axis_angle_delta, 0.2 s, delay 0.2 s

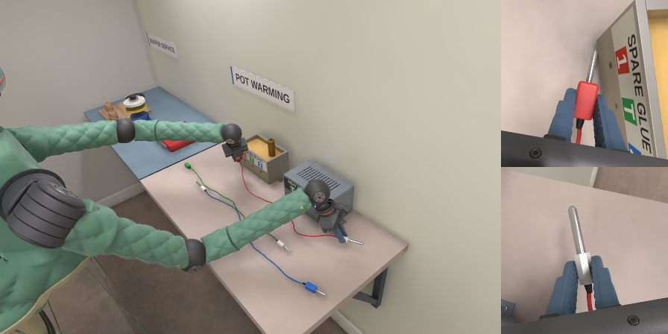R 802 -623 1003, 13 -44 -89, -96 -28 0, 17. L 917 19 1038, 31 30 -90, 84 -53 12, 20. Camera 6 -1039 1967, 56 60 -58, 67 -73 -10

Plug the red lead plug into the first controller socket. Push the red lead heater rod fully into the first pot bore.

right position: -1.6 0.4 3.3; rotation: 0.00 0.01 1.00 13.7; gripper: 0.0
left position: -3.5 -8.8 2.3; rotation: 0.09 0.06 -0.99 15.0; gripper: 0.0
